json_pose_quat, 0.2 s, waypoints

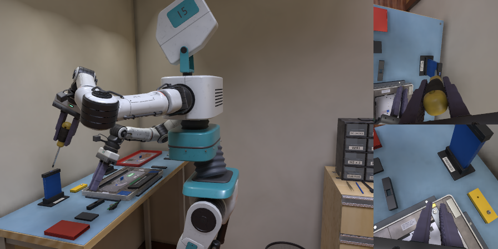R 442 195 36, 29 41 -87, 81 -58 0, 16. L 462 323 267, 50 -5 -87, 85 22 48, 33. Base. Camera -278 1112 449, 30 -94 -14, -95 -30 -2
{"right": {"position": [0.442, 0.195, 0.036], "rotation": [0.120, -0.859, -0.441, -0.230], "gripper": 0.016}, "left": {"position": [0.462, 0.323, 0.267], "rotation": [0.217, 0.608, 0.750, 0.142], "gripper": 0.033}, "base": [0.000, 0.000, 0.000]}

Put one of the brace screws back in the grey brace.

{"right": {"position": [0.442, 0.195, 0.038], "gripper": 0.023}, "left": {"gripper": 0.023}}
